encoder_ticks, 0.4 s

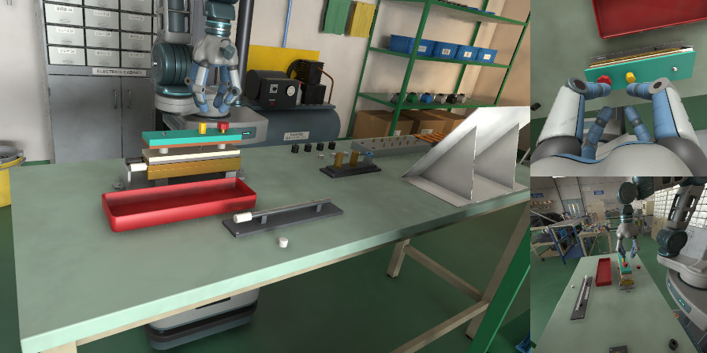R joints 60 -65 -19 126 1 73 146, 374 -125 186, 0 -1 -100, -79 -62 1, 42, tips 0 -31 157, 31 0 157, 0 30 157, -30 0 157. Torso joints 527. Base. Camera 1212 -486 404, -77 50 -40, 49 86 14
2730,1306,1832,3484,2060,2879,3709,42,0,-31,157,31,0,157,0,30,157,-30,0,157,527,0,0,2048

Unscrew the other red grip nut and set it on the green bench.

2666,1327,1876,3523,2052,2796,3905,42,0,-31,157,31,0,157,0,30,157,-30,0,157,527,0,0,2048
